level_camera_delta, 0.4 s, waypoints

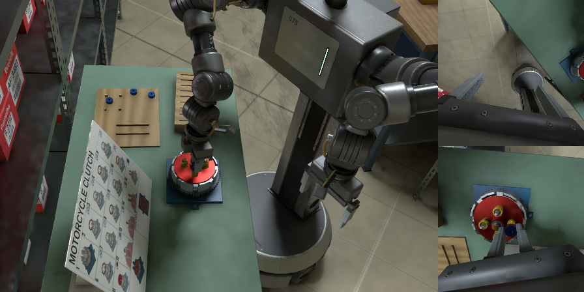R 31 1029 846, 0 100 0, 36 0 -93, 24. L 323 858 609, 0 100 0, -62 0 78, 110. Camera 1151, 7 74 67, 100 -9 0

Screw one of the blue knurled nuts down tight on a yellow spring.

R500502500500500500487 L500500500
